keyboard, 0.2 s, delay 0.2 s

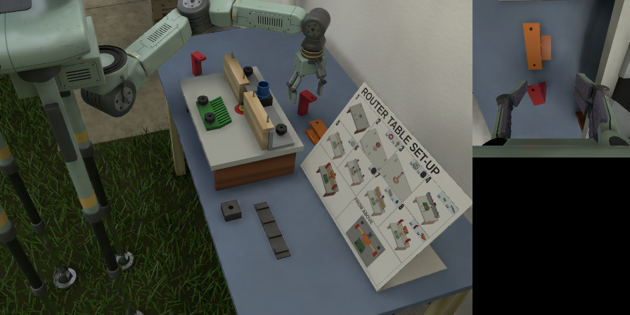R 226 889 1167, 0 100 0, -95 0 -31, 83. Base. Camera 1030, 0 71 70, 100 -1 0

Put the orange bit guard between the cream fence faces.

> d14 f24 s13
